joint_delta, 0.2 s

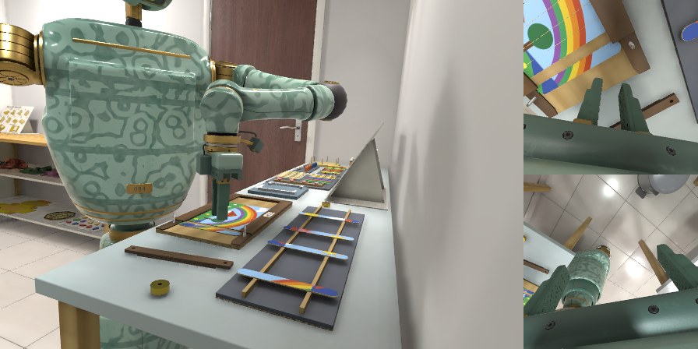R joints 124 52 -93 81 -130 138 158, 529 -355 324, 0 0 -100, 0 -100 0, 110. L joints 90 36 -95 123 109 -103 27, 387 118 62, 0 0 -100, 100 -5 0, 22. Torso joints 274. Base. Camera 946 -106 240, -86 48 -16, 48 87 5

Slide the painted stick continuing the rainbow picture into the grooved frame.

R501500500499500501499500 L518485500413517518684500 B500500500
